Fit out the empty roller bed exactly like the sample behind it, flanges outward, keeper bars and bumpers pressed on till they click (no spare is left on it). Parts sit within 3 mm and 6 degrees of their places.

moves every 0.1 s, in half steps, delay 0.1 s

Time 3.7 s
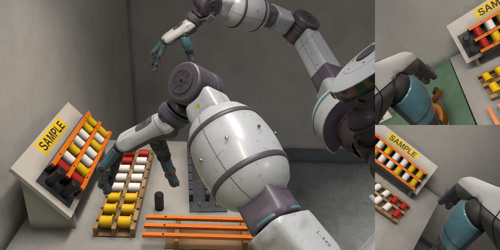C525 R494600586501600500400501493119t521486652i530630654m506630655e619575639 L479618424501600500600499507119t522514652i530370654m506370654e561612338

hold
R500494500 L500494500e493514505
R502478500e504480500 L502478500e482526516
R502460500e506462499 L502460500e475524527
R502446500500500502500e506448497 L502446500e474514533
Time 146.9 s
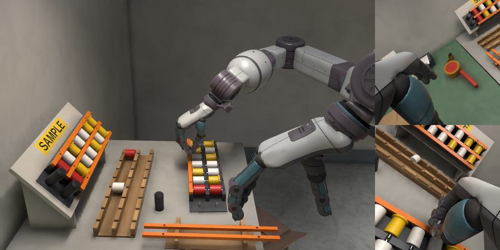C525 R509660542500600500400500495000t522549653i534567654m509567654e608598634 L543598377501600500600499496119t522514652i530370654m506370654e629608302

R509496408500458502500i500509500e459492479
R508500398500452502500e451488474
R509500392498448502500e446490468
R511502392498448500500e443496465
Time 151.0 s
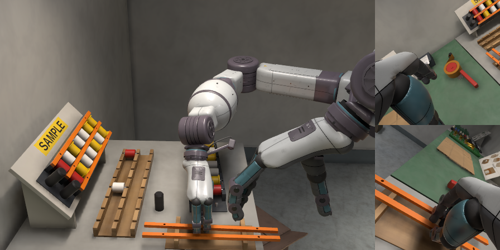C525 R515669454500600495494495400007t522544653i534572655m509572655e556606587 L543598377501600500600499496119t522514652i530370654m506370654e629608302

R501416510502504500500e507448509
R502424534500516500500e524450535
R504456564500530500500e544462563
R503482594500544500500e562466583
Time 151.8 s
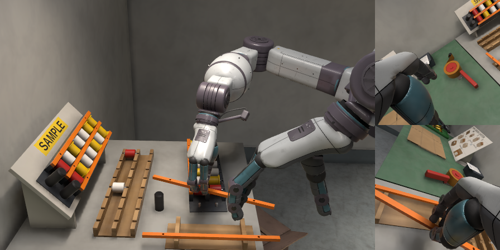C525 R517653481498600496452496413007t522544653i534572655m509572655e578592612 L543598378501600500600499496119t522514652i530370654m506370654e629608302

R506500614502556502500e583496569
R504500616504556500500e580498563
R504500618504556500500e577502553
R506500616504556502500e574506547
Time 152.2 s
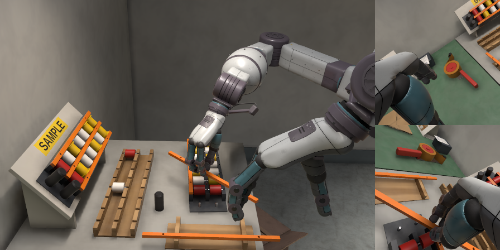C525 R518653501496600499425496434007t522544653i534572655m509572655e591592623 L543598377501600500600499496119t522514652i530370654m506370654e629608302

R506502616504556502500e571506542
R506500616504556500500
R504502614506556499500
R502518604506550499500
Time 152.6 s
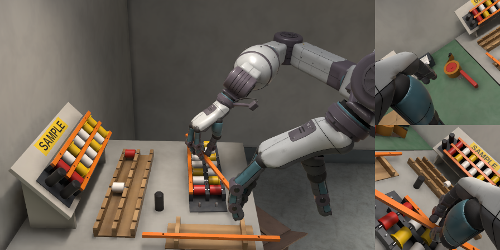C525 R520653528496600502404496474007t522544653i534572655m509572655e610595634 L543598377501600500600499496119t522514652i530370654m506370654e629608302

R502536586506542499500
R502544554504528498500e517514508
R501540524e502508502
R499526506e496502498
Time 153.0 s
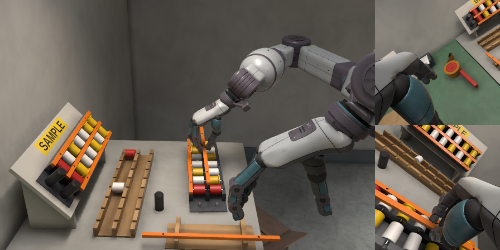C525 R520660544497600504400497499007t522544653i534572655m509572655e616598637 L544598377501600500600499496119t522514652i530370654m506370654e629608302

R500512500502500500500
hold
hold
hold
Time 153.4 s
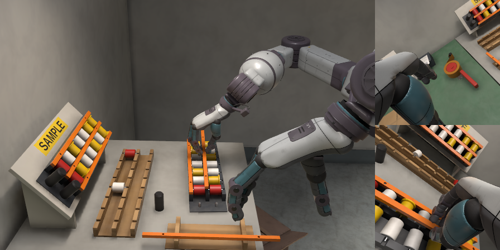C525 R520662544497600505400497500007t522544653i534572655m509572655e615598637 L543598377501600500600499496119t522514652i530370654m506370654e629608302

hold
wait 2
R500500502500498502500
R498502502500496502500
R500506500
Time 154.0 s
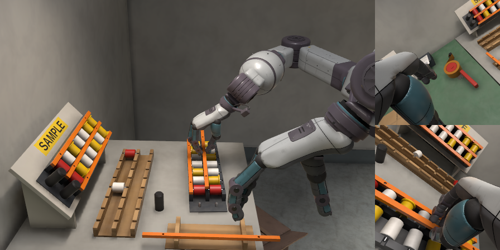C525 R520662544496600505400496498007t522544653i534572655m509572655e616598637 L543598377501600500600499496119t522514652i530370654m506370654e629608302

R500512500
R500518500
R500522500
R500516500t502514496i498492497
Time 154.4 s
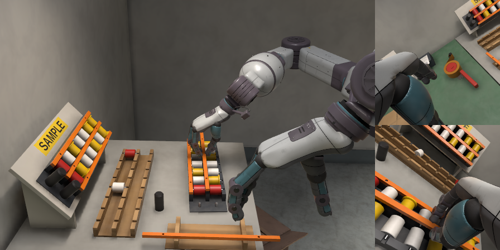C525 R520665544496600505400496498007t522544653i534572655m509572655e616600637 L543598377501600500600499496119t522514652i530370654m506370654e629608302

R500510500
hold
hold
hold
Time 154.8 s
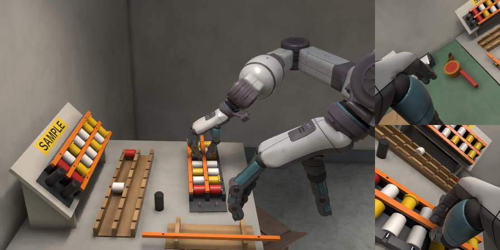C525 R520667544496600505400496498007t522544653i533571654m509571655e615600637 L543598377501600500600499496119t522514652i530370654m506370654e629608302

hold
Rt501508498i499496499m500497499
Rt500501500i500499500m500499500
Rt500499500i500501500m500501500
hold
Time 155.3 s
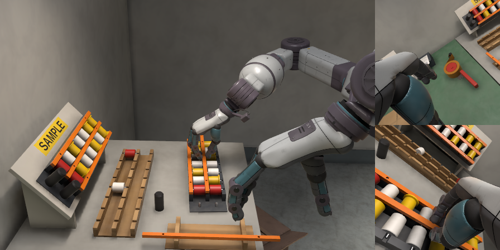C525 R520666544496600505400496498009t521543654i533572655m509572655e615600637 L543598377501600500600499496119t522514652i530370654m506370654e629608302

Rt500500499i500501500m500501500
Rt500499500i500501500m500501500
Rt500497500i500503500m500503500
Ri500504500
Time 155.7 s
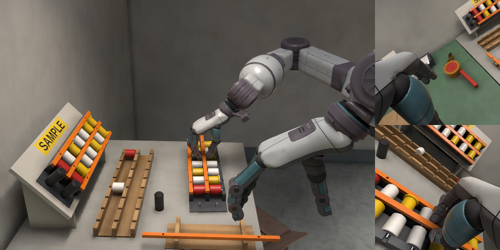C525 R520666544496600505400496498012t521541654i533573655m509573655e615600637 L543598377501600500600499496119t522514652i530370654m506370654e629608302

Rt500499500i500502500
hold
R500498500
R500496500
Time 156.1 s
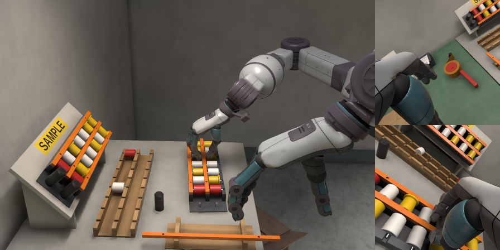C525 R520666544496600505400496498016t521540654i533576655m509576655e615600637 L543598377501600500600499496119t522514652i530370654m506370654e629608302

R500494500
R500494500
hold
R500498500
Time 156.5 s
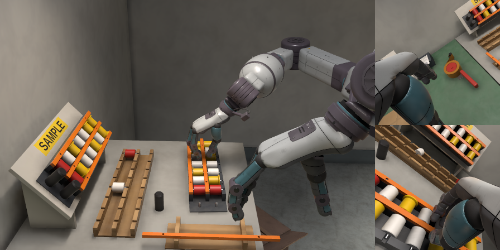C525 R520665544496600505400496498016t521540654i533576655m509576655e616600637 L543598377501600500600499496119t522514652i530370654m506370654e629608302

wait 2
R502502500498500496500t500505500i500496500m500495500
R504502502495500495500t500507500i500495500m500494500
R504502503493500493500i500495500m500494500
R504504503493500495500t500506500i500494500m500494500
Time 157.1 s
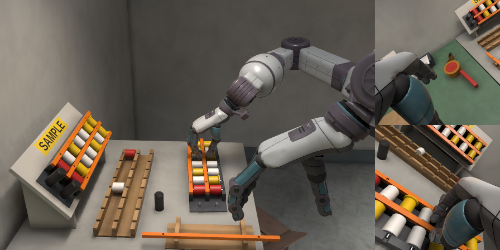C525 R521665544498600504400498498009t521543654i533573655m509572655e616600637 L543598377501600500600499496119t522514652i530370654m506370654e629608302

R504506502496500497500t500506500i500495500m500494500
R504510500i500494499m500496499
R502516500t500505498i500497499m500497498
R504522502t500507497i499496499m500496498
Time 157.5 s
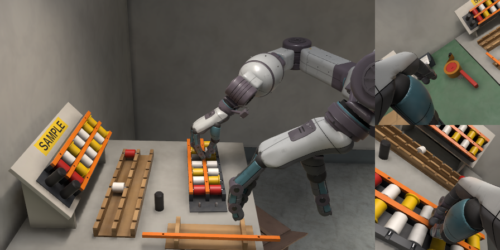C525 R521666544500600501400500498000t522550654i534566655m509565655e617600638 L544598377501600500600499496119t522514652i530370654m506370654e629608302

R506528501t501512495i499494498m500494497
R508534501t501507498i500497499m500497499
R508536501t500502500i500499500m500499500
hold
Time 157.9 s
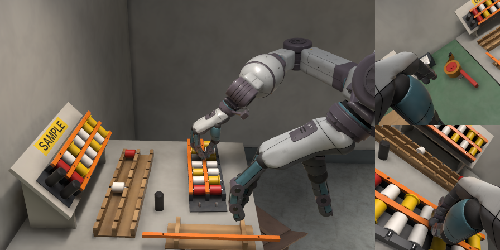C525 R521667544498600500400498498000t522552653i534565654m509564654e618601638 L544598377501600500600499496119t522514652i530370654m506370654e629608302

R508526501501500494500
R506516501
R502496500t500502499e494488499
R500478500e494482497
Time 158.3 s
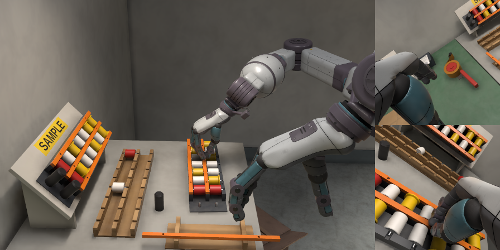C525 R522667544499600500400499498000t522552653i534566655m509564655e618601638 L544598377501600500600499496119t522514652i530370654m506370654e629608302

R498470498
R498474498t500503499
hold
hold
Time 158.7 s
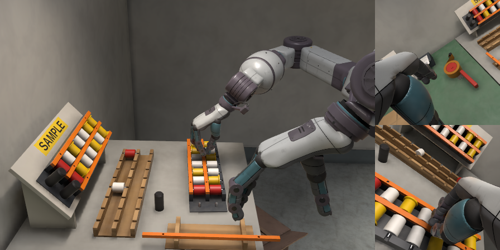C525 R522662544501600501400501498000t522551653i533565655m509564654e618599638 L544598377501600500600499496119t522514652i530370654m506370654e629608302

hold
hold
hold
hold
hold
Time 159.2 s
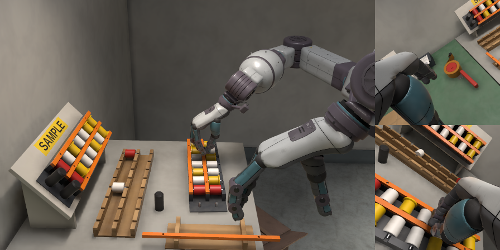C525 R521662544501600501400501498000t522551653i533565655m509564654e617598637 L543598377501600500600499496119t522514652i530370654m506370654e629608302

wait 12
R499488490500496500500
R499480474500488500500t500500499i500501500m500502500
R497482442500474500500t500493500i501508500m500508500
R495494412500462500500t500488500i501510500m500513500e447488476
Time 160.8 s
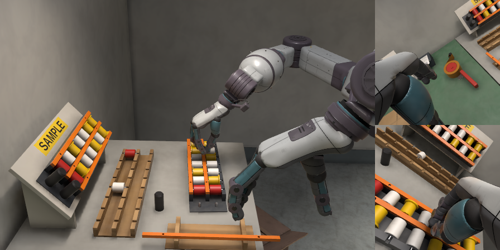C525 R521659541501600501400501493000t522551653i534566655m509565654e614597636 L544598377501600500600499496119t522514652i530370654m506370654e629608302

R493500390498454502500t500488501i500511500e431486466
R492500384498450502500e427484460
R494500382498450500500e422488457
R494500382498450500500e422490453
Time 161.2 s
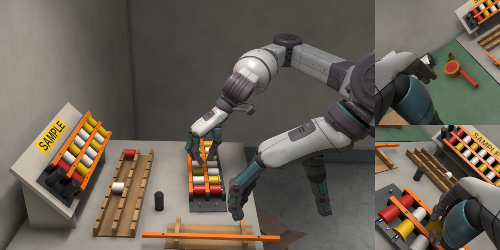C525 R520659522500600501406500465017t521539653i534577655m509577654e603595631 L543598377501600500600499496119t522514652i530370654m506370654e628608302

R494500382496450502500e421490445
R494502382496448502500
R492500382496448500500
R492500382496448500500e419500429
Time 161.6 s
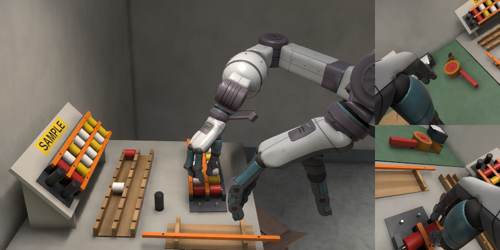C525 R518659495499600500428499431019t522538653i534578655m509577654e582593616 L543598377501600500600499496119t522514652i530370654m506370654e628608302

R494500382496450500500e420502423
R494500382496450500500e422506417
R494500382496450500500e425512414
R492500382496450502500e426518406 Le504496500
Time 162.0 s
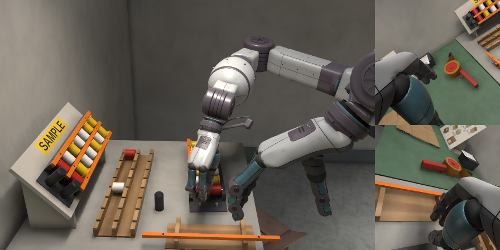C525 R517659471500600498457498410019t522538653i534578655m509577654e566593600 L543598377501600500600499496119t522514652i530370654m506370654e628608302

R492508386496452500500e430530402
R494516396498456500500e438540407
R493512426498468500500e457530429
R497506456498480500500e477518458
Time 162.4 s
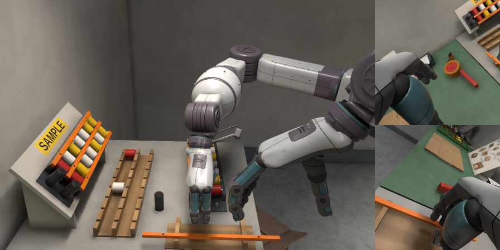C525 R515661451500600497485497401019t522538653i534578655m509577654e555598585 L543598377501600500600499496119t522514652i530370654m506370654e628608302

R500500484
hold
hold
hold
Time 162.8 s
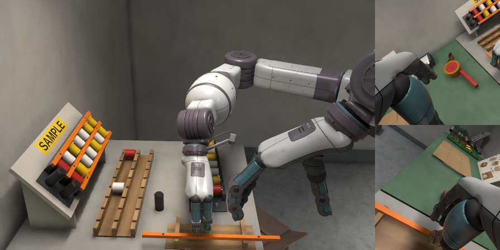C525 R515661445501600496494496400019t522538653i534578655m509577654e552600579 L544598377501600500600499496119t522514652i530370654m506370654e629608302

hold
hold
R500502500498500500500
R500508500
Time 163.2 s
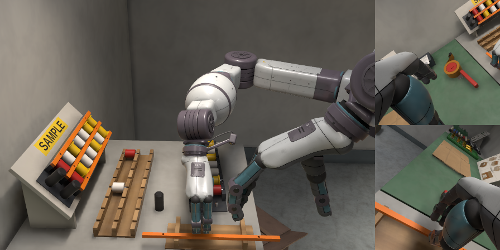C525 R515661445501600496494496400019t522538653i534578655m509577654e552600580 L543598377501600500600499496119t522514652i530370654m506370654e629608302

R500522500
R498532500
R498536500
R500532500498500502500t500503500i500498500m500498500
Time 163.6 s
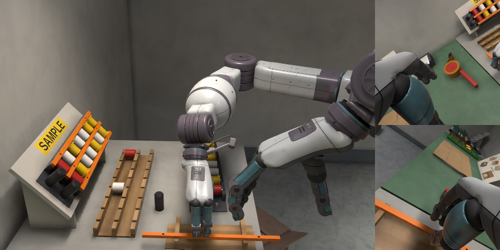C525 R515665445501600495494495400019t522538653i534578655m509577654e552603580 L543598377501600500600499496119t522514652i530370654m506370654e629608302

R502524500t500506500i500495500m500495500
R500512500t500506500i500495500
Rt500506500i500495500m500495500
Rt499500500i500495500m500499500
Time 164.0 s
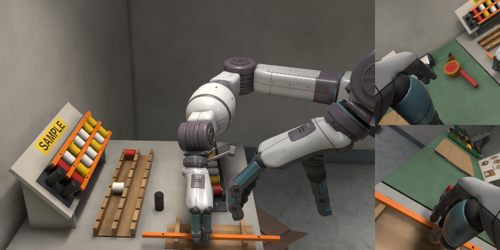C525 R515670445500600495494495400010t522543654i534573655m509574655e552606580 L543598377501600500600499496119t522514652i530370654m506370654e629608302

Rt500502500i500499500
Rt500507498i499498499m500497499
Rt501513496i499496498m499495498
Rt501516495i499493498m499493497
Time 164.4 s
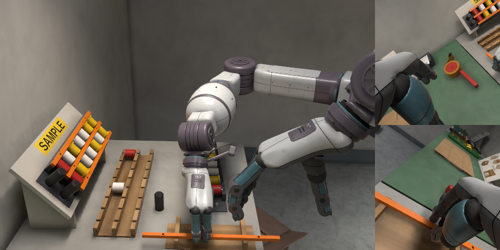C525 R515670445500600495494495400008t522544654i534572655m509573655e552606580 L543598377501600500600499496119t522514652i530370654m506370654e629608302

Ri499493498
Ri499492497m500492496
R500498500
R500486500e500486500
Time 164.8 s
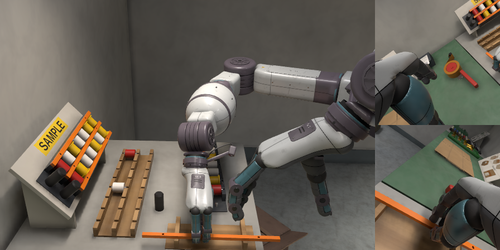C525 R515670445500600495494495400007t521545654i534571654m509572654e552606580 L543598377501600500600499496119t522514652i530370654m506370654e629608302

R500468500e500476500
R500436502500498500500e502468504
R503416510502494500500e505468507
R508424535500480500500e513482523
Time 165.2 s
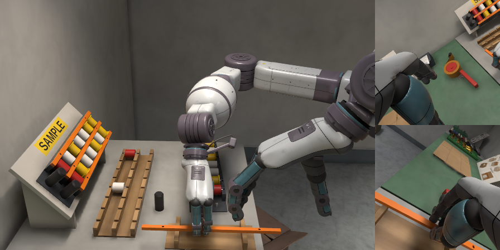C525 R515659446499600495495495400007t521544654i534571654m510572654e553600581 L543598377501600500600499496119t522514652i530370654m506370654e629608302

R514458567502464500500e521508540
R518486597502450498500e526532549
R519498610502442498500e528538551
R520504616502438498500e528534545
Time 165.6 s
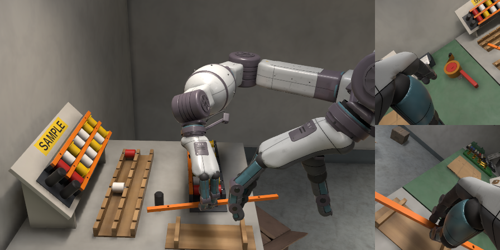C525 R519653463500600495527495404007t521544654i534571654m510572654e558604590 L543598377501600500600499496119t522514652i530370654m506370654e629608302

R522502616502436498500e525524537
R524500616502436498500e522516532
R524502618504436498500t502515495i498494498m499493498e519512528
R522502618504436500500e519504526
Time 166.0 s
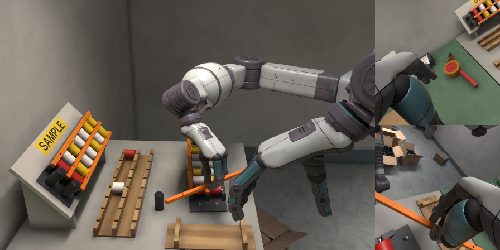C525 R524653486502600495566495425007t522544654i534571654m510572654e563609598 L544598377501600500600499496119t522514652i530370654m506370654e629608302

R522502618504436500500e521500528
R524504616504436498500e519498524
R522504616506436497500e521498526
R522504616506436499500e523492527
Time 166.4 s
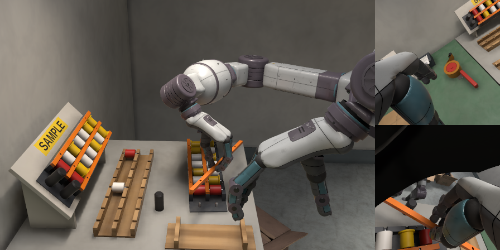C525 R529653510503600496592496461007t522545653i533572655m509572655e569609604 L543598377501600500600499496119t522514652i530370654m506370654e629608302

R522506614506440499500e528464531
R520528596506448499500e525448527
R515548573504460500500e520446520
R509558541504476498500e511474511
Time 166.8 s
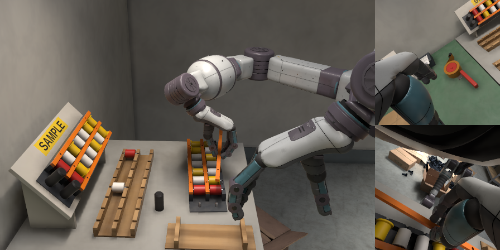C525 R533658530503600499600497496007t522545653i533572655m509572655e574601610 L544598377501600500600499496119t522514652i530370654m506370654e629608302

R502544518e502496502
R500526504e498508498
R500510500e498504498
Re500498500
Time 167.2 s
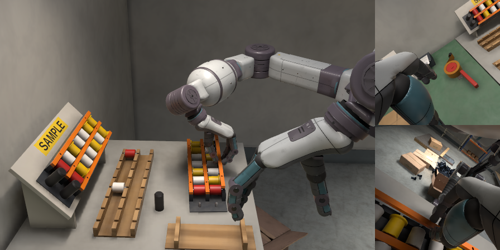C525 R533664532505600500600495500007t522545653i533572655m509572655e575601611 L543598377501600500600499496119t522514652i530370654m506370654e629608302

hold
R500500500
hold
R500500500500498500500
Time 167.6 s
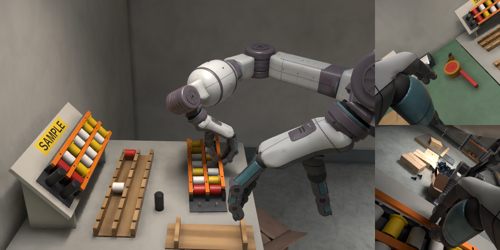C525 R533664532504600500600496500007t522545653i533572655m509572655e575600610 L544598377501600500600499496119t522514652i530370654m506370654e629608302

R502500500500496502500
R504502498500496502500
R504504498500496500500
R502512500
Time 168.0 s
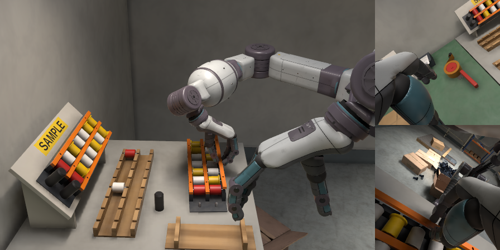C525 R534664532504600500600496502007t522545653i533572655m509572655e575601610 L543598377501600500600499496119t522514652i530370654m506370654e629608302

R500518500
R498516500
R496510500
R496504500
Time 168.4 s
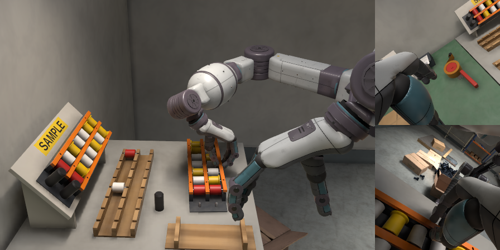C525 R533668532504600500600496503007t522545653i533572655m509572655e574602610 L543598377501600500600499496119t522514652i530370654m506370654e629608302

R498502498
R498502498
R500504500
R500504500
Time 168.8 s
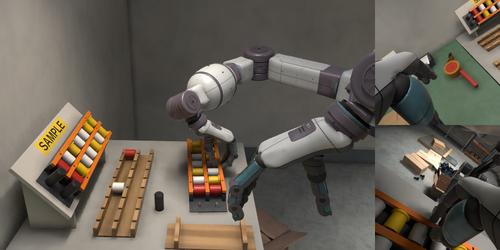C525 R533668532504600500600496503007t522545653i533572655m509572655e574603610 L543598377501600500600499496119t522514652i530370654m506370654e629608302

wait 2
R500500500
Rt501511496i499495498m499494497
Rt500504499i500498499m500498499
Rt500499500i500501500m500501500
hold
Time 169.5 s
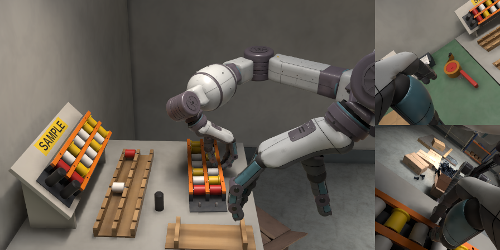C525 R533669532504600500600496503008t522544653i533573654m509572655e574603610 L543598377501600500600499496119t522514652i530370654m506370654e629608302

Ri500501500m500501500
Rt500499500i500501500m500501500
Rt500497500i500503500m500503500
Rm500503500
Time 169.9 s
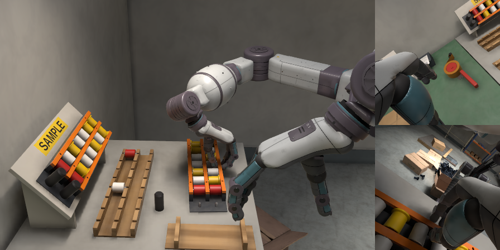C525 R533669532504600500600496503011t522543654i533574655m509574655e574603610 L543598377501600500600499496119t522514652i530370654m506370654e629608302

Ri500501500m500502500
hold
R500498500m500499500
R500490500
